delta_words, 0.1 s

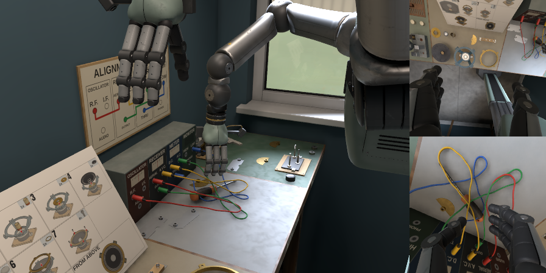R 22 508 1032, -7 100 -3, 21 -1 -98, 41, tips 0 -30 145, 23 28 147, 0 28 147, -23 29 147. L -64 128 557, 0 100 0, 36 0 93, 126, tips 0 76 145, 23 -74 147, 0 -74 147, -23 -74 147. Base. Camera 622, 0 37 93, 100 0 0

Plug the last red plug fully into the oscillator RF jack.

R left 5 down 7 away 5 tipnear 1 ccw 9 close 1t500500500i500500500m500500500r500500500 L right 0 tipaway 0 B500500500
